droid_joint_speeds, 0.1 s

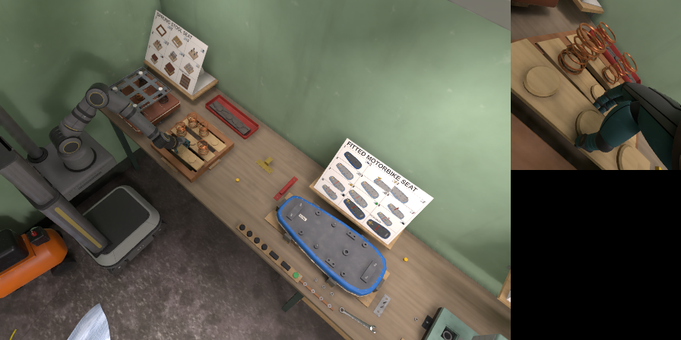R joints 10 46 -41 106 93 44 -110, 450 -269 69, -2 -2 -100, 100 -2 -2, 46, tips 12 9 105, 17 67 105, 3 67 106. Torso joints 555. Base. Camera -92 -1107 1515, 42 28 -86, 64 -76 7

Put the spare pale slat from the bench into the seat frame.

[0.00, -0.03, 0.03, 0.07, 0.09, 0.00, -0.13, 0.61, 0.000, 0.000, 0.000, 0.000, 0.000, 0.000, 0.000, 0.000, 0.000, 0.000, 0.000, 0.000, 0.00]
